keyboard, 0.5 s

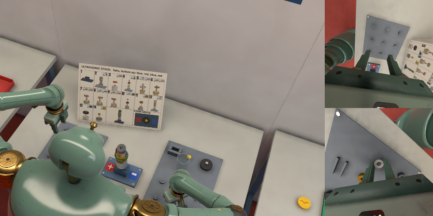R 170 1618 715, 0 100 0, -89 0 -46, 26. L -340 1418 960, 0 100 0, 35 0 94, 50. Base. Camera 1641, 6 79 60, 100 -7 0

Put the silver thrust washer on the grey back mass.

R> a31 r66 w20 x4
